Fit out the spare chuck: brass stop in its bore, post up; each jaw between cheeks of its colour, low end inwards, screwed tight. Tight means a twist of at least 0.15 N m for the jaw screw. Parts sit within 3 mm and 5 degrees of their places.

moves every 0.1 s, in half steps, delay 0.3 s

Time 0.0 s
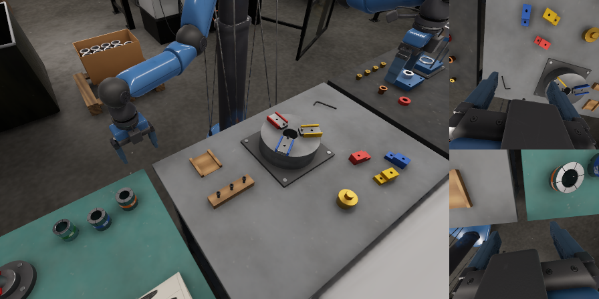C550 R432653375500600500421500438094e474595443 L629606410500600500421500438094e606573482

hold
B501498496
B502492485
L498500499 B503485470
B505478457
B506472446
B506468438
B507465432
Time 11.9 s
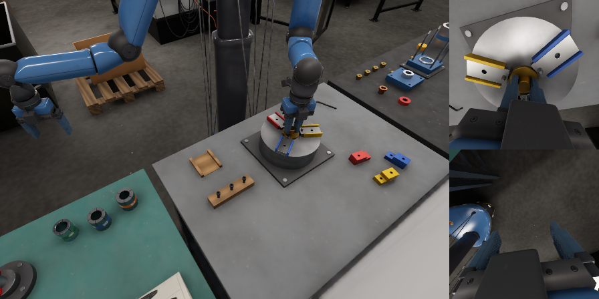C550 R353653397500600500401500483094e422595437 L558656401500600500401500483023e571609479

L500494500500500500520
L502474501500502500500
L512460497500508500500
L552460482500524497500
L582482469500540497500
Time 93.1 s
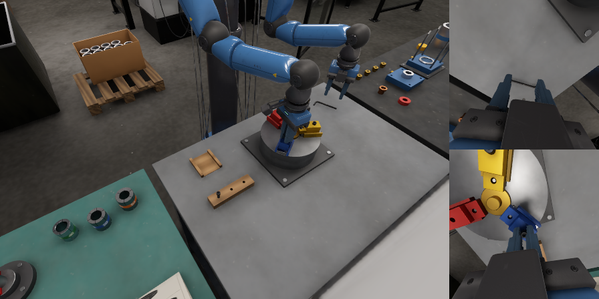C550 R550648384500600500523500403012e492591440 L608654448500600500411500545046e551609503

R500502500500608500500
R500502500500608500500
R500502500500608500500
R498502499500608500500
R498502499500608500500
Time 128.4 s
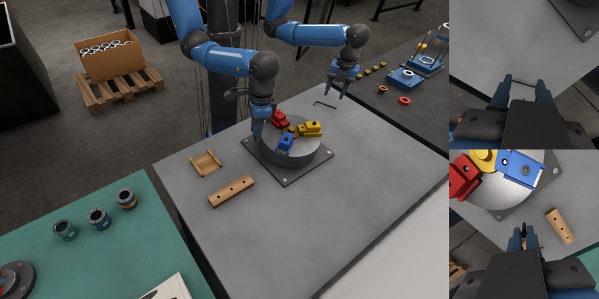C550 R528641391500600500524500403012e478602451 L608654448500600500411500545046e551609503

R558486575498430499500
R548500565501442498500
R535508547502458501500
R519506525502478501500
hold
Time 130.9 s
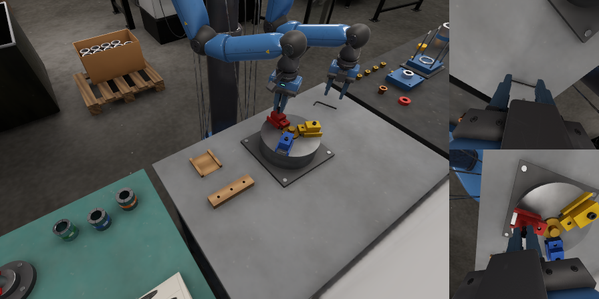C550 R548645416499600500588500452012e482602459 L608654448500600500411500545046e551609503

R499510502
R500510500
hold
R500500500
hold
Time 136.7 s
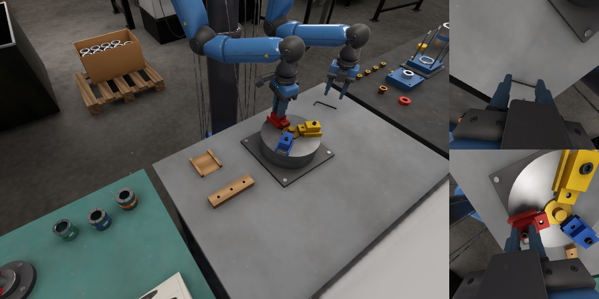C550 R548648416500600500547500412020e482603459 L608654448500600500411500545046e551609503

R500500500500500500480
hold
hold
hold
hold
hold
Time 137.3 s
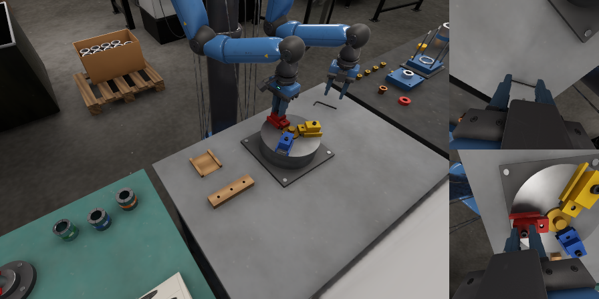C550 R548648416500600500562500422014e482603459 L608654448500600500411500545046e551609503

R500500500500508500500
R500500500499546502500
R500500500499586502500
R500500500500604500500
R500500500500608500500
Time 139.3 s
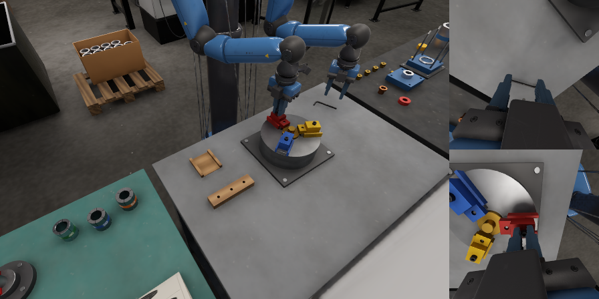C550 R548648417500600500439500579012e482603459 L608654448500600500411500545046e551609503

R497498500499600502510
R497498500500562500508
R497498500500522500500
hold
hold
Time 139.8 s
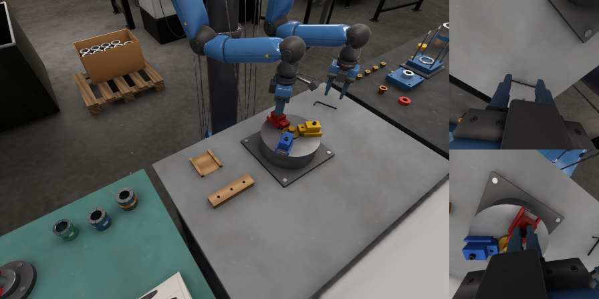C550 R548648416500600500533500594012e482603459 L608654448500600500411500545046e551609503

hold
hold
hold
R502500501500454500500
R500500500500408500500
R500500500500392500500
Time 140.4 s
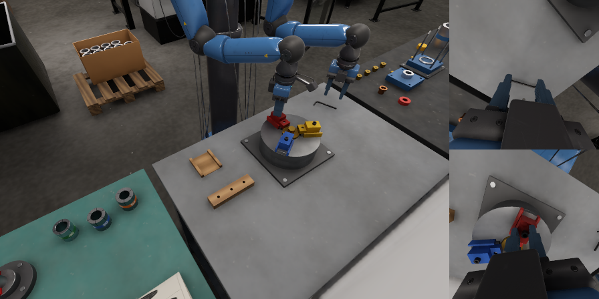C550 R548648416500600500534500594020e481603459 L608654448500600500411500545046e551609503

R500500500500392500500
R500498500500392500500
R500498500500392500500
R500500500500392500500
R499500502500392500500
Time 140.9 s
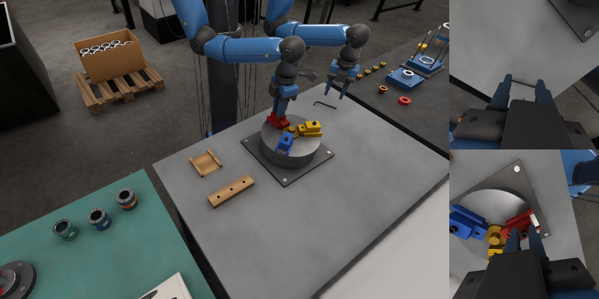C550 R548648416500600500460500592020e482603459 L608654448500600500411500545046e551609503

R499500502500392500500
R500500500500392500500
R500500500502390501500
R500500500502392501500
R500500500500392500500
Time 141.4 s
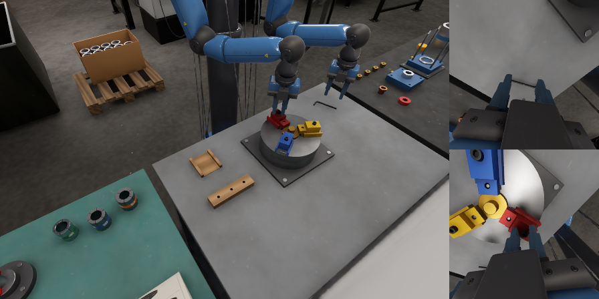C550 R548648416500600500401500511020e481603459 L608654448500600500411500545046e551609503

R500498500500392500500
R500498500500392500500
R500500500500392500500
R500500500500392500500
R500500500500392500500
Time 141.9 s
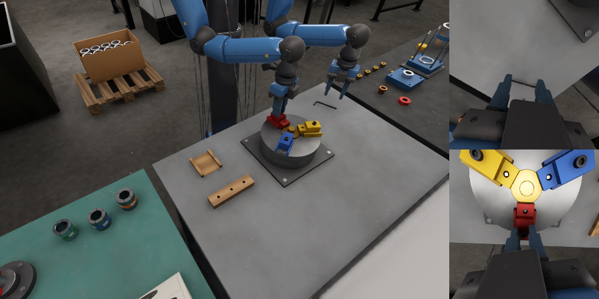C550 R548648416500600500440500420020e482603459 L608654448500600500411500545046e551609503

R500500500500392500500
R499500502500390500500
R499500502500390500500
R500498500500392500500
R500498500500392500500
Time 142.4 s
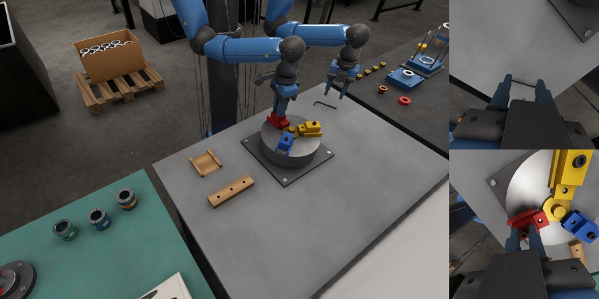C550 R548648416500600500539500408020e482603459 L608654448500600500411500545046e551609503

R500500500500392500500
R500500500500392500500
R500500500500392500500
R500500500500392500500
R500500500500400500500
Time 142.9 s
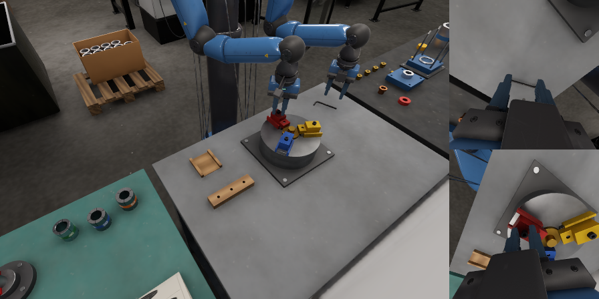C550 R548648416500600500599500488020e482603459 L608654448500600500411500545046e551609503

R502498501500438500500
hold
R500500500
R500500500500500500480
hold
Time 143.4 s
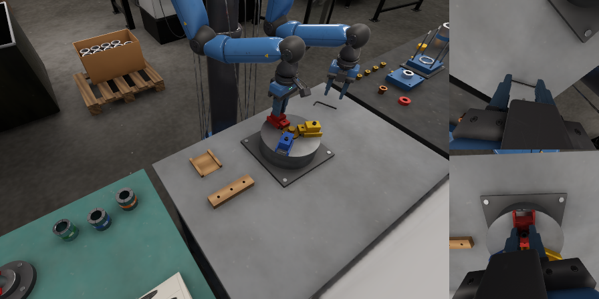C550 R548648416500600500572500569020e482603459 L608654448500600500411500545046e551609503

hold
hold
hold
hold
R499500502500508500500
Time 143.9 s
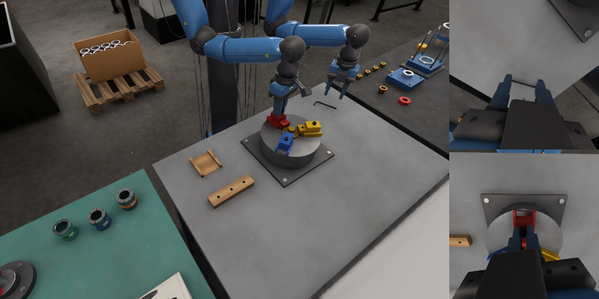C550 R548648416500600500571500570012e482603459 L608654448500600500411500545046e551609503

R499500502500546500500
R499500502500586500500
R499500502500604500500
R500500500500608500500
R502500501500608500500
R502500501500608500500
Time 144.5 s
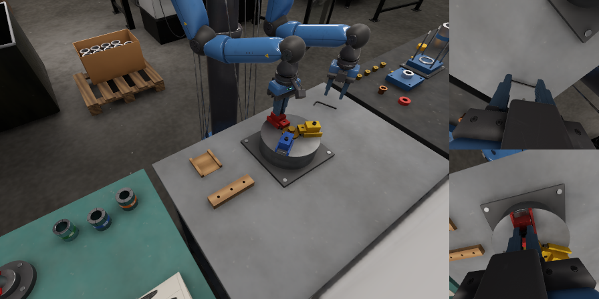C550 R548648416500600500595500532012e482603459 L608654448500600500411500545046e551609503

R502500501500608500500
R502500501500608500500
R502500501500610500500
R502500501500610500500
R502498501500608500500
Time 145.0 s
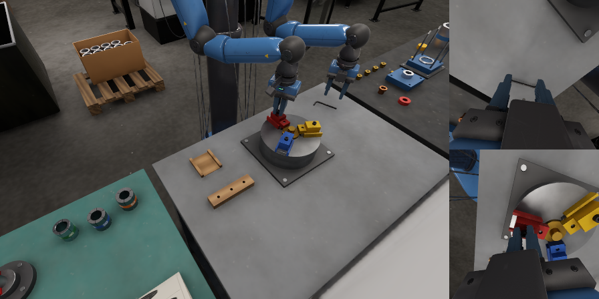C550 R548648416500600500576500435012e482603459 L608654448500600500411500545046e551609503

R502498501500608500500
R502498501500608500500
R502498501500608500500
R502498501500608500500
R502498501500608500500
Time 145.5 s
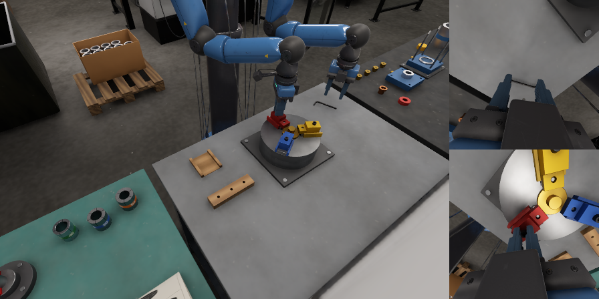C550 R548648416500600500491500400012e482603459 L608654448500600500411500545046e551609503

R500498500500608500500
R500498500500608500500
R500498500499608502500
R500498500499608502500
R500498500500608500500
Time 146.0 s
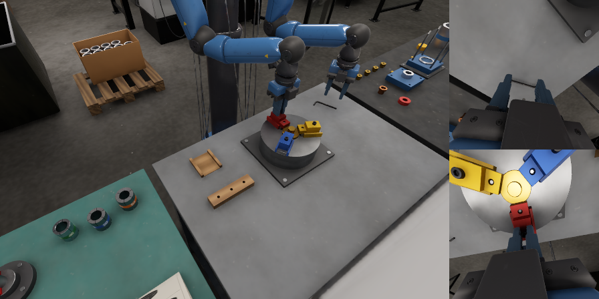C550 R548648417500600501406500467012e482603459 L608654448500600500411500545046e551609503

R500498500500608500500
R500498500500608500500
R500498500500610500500
R500498500499610502500
R500498500499608502500
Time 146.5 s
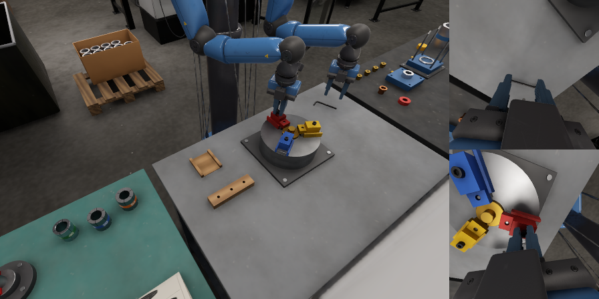C550 R548648417500600500417500556012e482603459 L608654448500600500411500545046e551609503

R500498500500608500500
R500498500500600500510
R500498500500562500508
hold
hold
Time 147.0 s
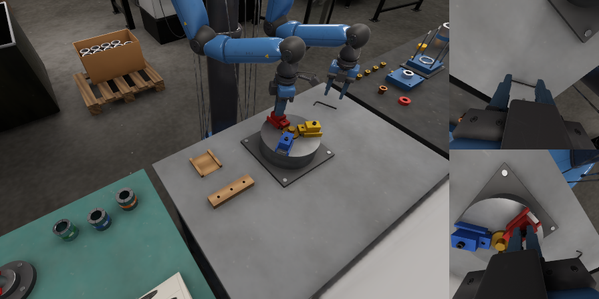C550 R548648416500600500507500600012e482603459 L608654448500600500411500545046e551609503

R499498502500500500500
hold
hold
hold
R500500500500454500500
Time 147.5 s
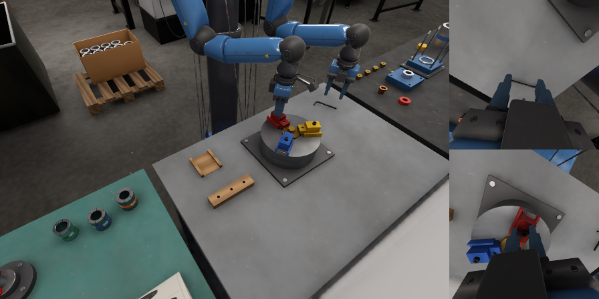C550 R548648416500600500534500594020e482603459 L608654448500600500411500545046e551609503

R500500500500408500500
R500500500500394500500
R500500500500392500500
R500500500500390500500
R500500500500392500500
R500500500500392500500
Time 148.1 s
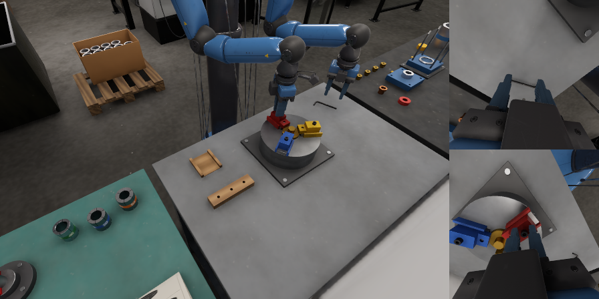C550 R548648416500600500480500598020e482603459 L608654448500600500411500545046e551609503

R499500502500392500500
R499500502500392500500
R500498500500392500500
R500498500500392500500
R500500500500392500500
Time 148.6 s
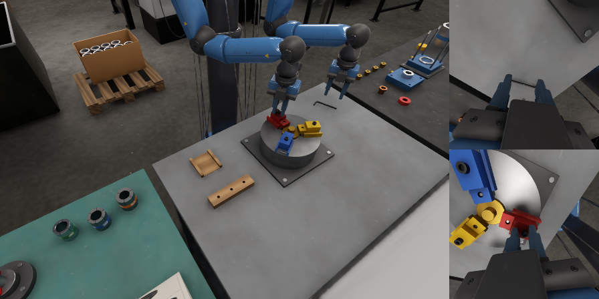C550 R548648417500600500402500521020e482603459 L608654448500600500411500545046e551609503

R500500500500392500500
R500500500502392501500
R500500500502392501500
R500498500500392500500
R500498500500392500500
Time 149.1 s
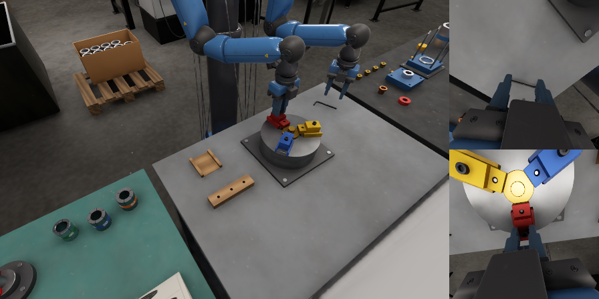C550 R548648416500600500432500427020e482603459 L608654448500600500411500545046e551609503

R499500502500392500500
R499500502500390500500
R500500500500392500500
R500500500500392500500
R500500500500392500500
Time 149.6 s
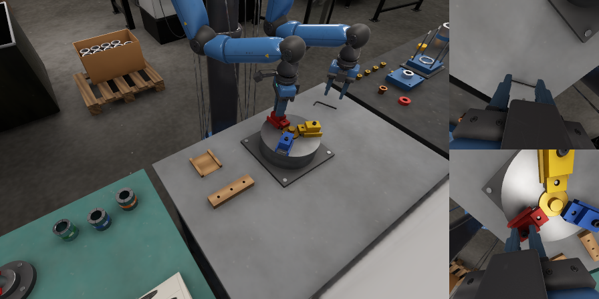C550 R548648416500600500519500402020e482603459 L608654448500600500411500545046e551609503

R500500500500392500500
R500498500500392500500
R500498500500392500500
R500500500500392500500
R500500500500392500500
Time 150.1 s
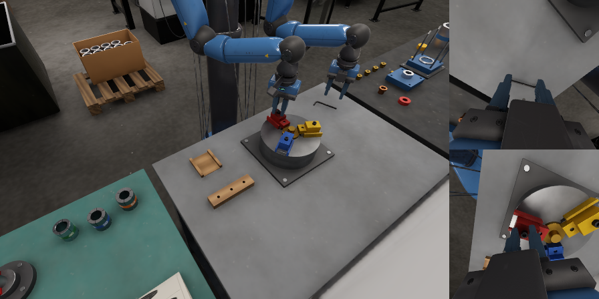C550 R548648416500600500597500477020e482603459 L608654448500600500411500545046e551609503

R500500500500398500500
R499500502500438500500
R499500502500480500500
hold
R500498500500500500480
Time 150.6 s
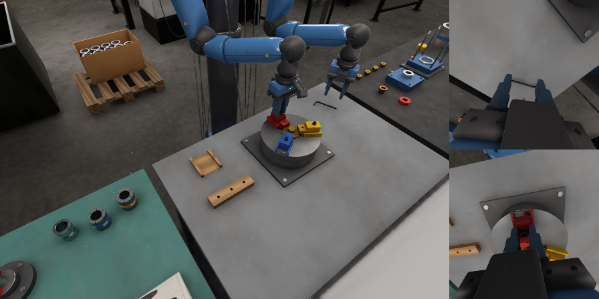C550 R548648416500600500577500563020e482603459 L608654448500600500411500545046e551609503

hold
hold
hold
hold
R500500500
R500500500501508498500
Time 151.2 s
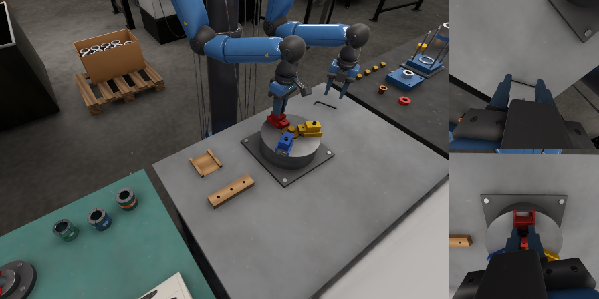C550 R548648416500600500571500570012e482603459 L608654448500600500411500545046e551609503

R500500500500546500500
R500500500500586500500
R500500500500604500500
R500500500500608500500
R500500500500608500500
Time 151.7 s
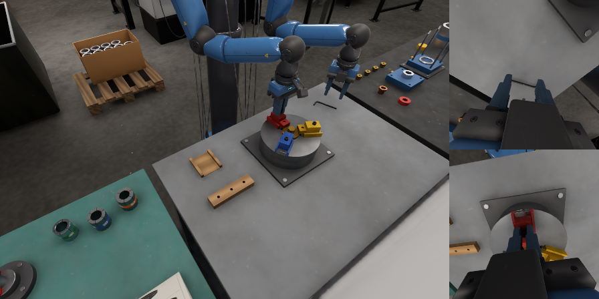C550 R548648416500600500586500551012e482603459 L608654448500600500411500545046e551609503

R500500500500608500500
R500500500500610500500
R500500500500610500500
R500500500500608500500
R500500500500608500500
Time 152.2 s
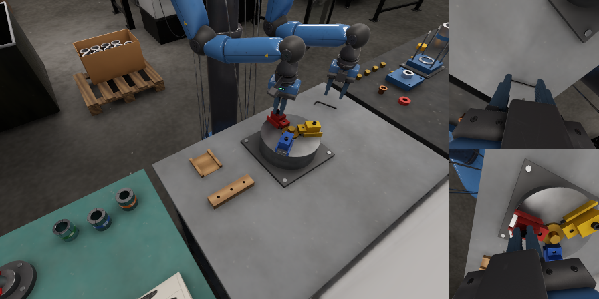C550 R548648416500600500588500452012e482603459 L608654448500600500411500545046e551609503

R500500500500608500500
R500500500500608500500
R500500500500608500500
R499500502500608500500
R499500502500608500500
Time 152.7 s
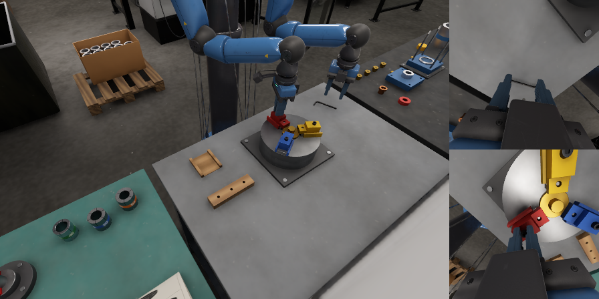C550 R548648416500600500502500400012e482603459 L608654448500600500411500545046e551609503

R499498502500608500500
R499498502500608500500
R499498502500608500500
R499498502500608500500
R499498502500610500500
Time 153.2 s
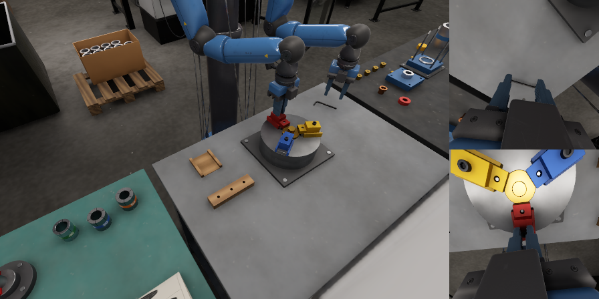C550 R548648416500600500415500448012e481603459 L608654448500600500411500545046e551609503

R500498500500610500500
R500498500500608500500
R500498500500608500500
R500498500500608500500
R500498500500608500500
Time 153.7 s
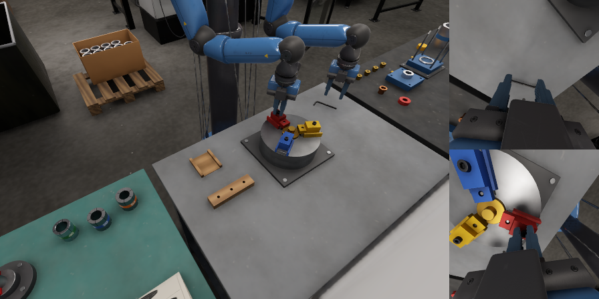C550 R548648416500600500412500548012e481603459 L608654448500600500411500545046e551609503

R500498500500608500500
R500498500500608500500
R500498500500600500510
R500498500500562500508
R500498500500522500500
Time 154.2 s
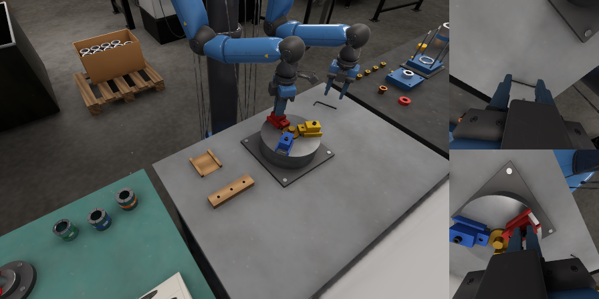C550 R548648416500600500497500600012e481603459 L608654448500600500411500545046e551609503

hold
hold
hold
hold
hold
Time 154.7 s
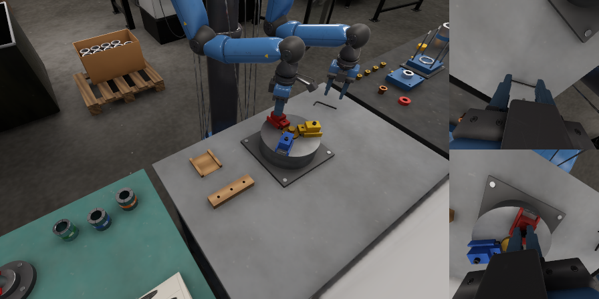C550 R548648416500600500535500594013e482603459 L608654448500600500411500545046e551609503

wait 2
R500500500500454500500
R500500500500408500500
R499500502500392500500
R499500502500390500500
R500498500500392500500
R500498500500392500500
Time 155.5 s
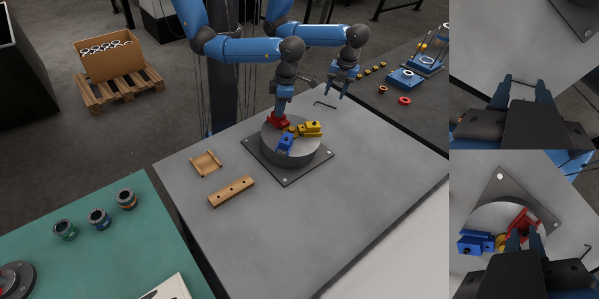C550 R548648416500600500490500599020e482603459 L608654448500600500411500545046e551609503

R500500500500392500500
R500500500502392501500
R500500500502392501500
R500500500500392500500
R500500500500392500500
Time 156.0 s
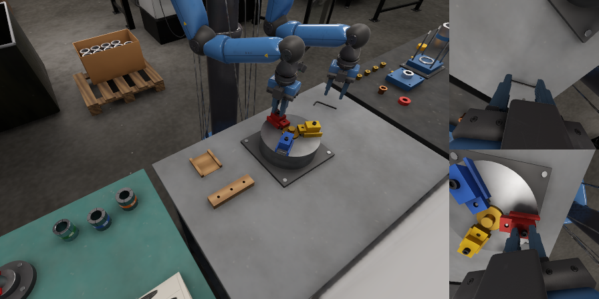C550 R548648416500600500414500550020e481603459 L608654448500600500411500545046e551609503

R500498500500392500500
R499498502500392500500
R499500502500390500500
R500500500500392500500
R500500500500392500500
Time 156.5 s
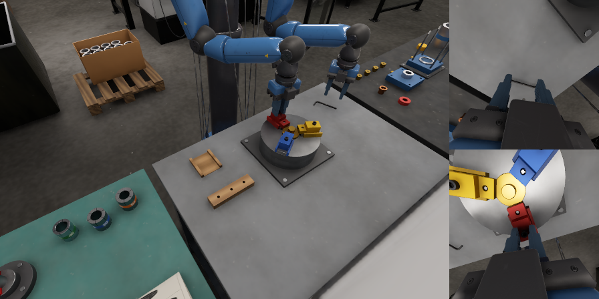C550 R548648416500600500413500451020e482603459 L608654448500600500411500545046e551609503

R500500500500392500500
R500500500500392500500
R500498500500392500500
R500498500500392500500
R500500500500392500500
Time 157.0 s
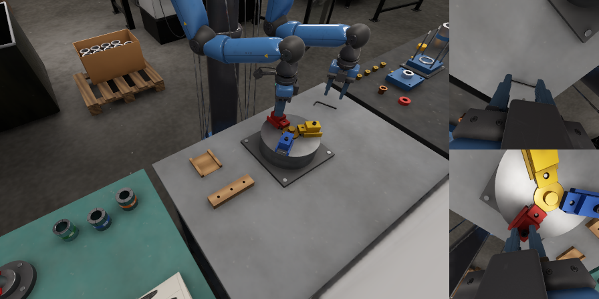C550 R548648416500600500499500400020e481603459 L608654448500600500411500545046e551609503

R500500500500392500500
R500500500500392500500
R500500500500392500500
R500498500500392500500
R499498502500392500500
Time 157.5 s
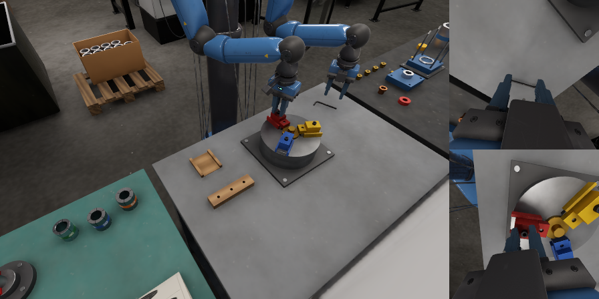C550 R548648416500600500586500448020e482603459 L608654448500600500411500545046e551609503

R499500502500392500500
R500500500500398500500
R500500500500436500500
hold
hold
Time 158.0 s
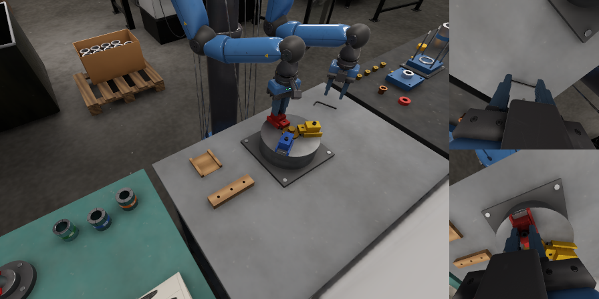C550 R548648417500600500588500548020e482603459 L608654448500600500411500545046e551609503

R500500500500500500480
hold
hold
R500498500
R500498500500508500500
